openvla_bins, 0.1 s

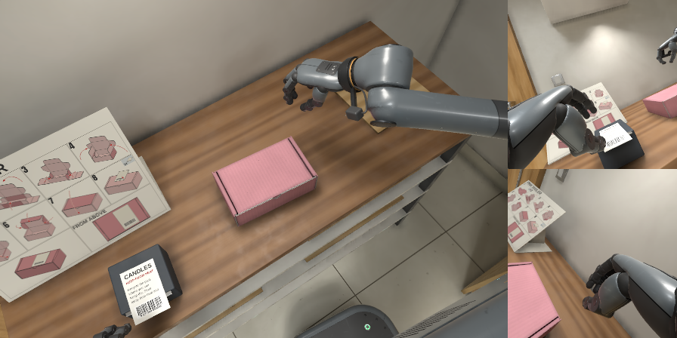R 98 -148 806, -21 37 90, -81 -58 5, 16, tips 17 31 124, 25 63 124, 6 63 124, -13 40 67. L -218 311 643, 5 -30 95, 39 89 26, 46, tips 17 -16 123, 26 -78 125, 6 -78 125, -13 -40 66. Base. Camera 858, -7 -47 -88

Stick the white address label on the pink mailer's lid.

134 137 128 128 135 115 43 128 128 128 128 128 128 128 128 128 128 128 128 128 128 128 128 128 128 122 128 128 128 128 128 128 128 128 128 128 128 128 128 128 128
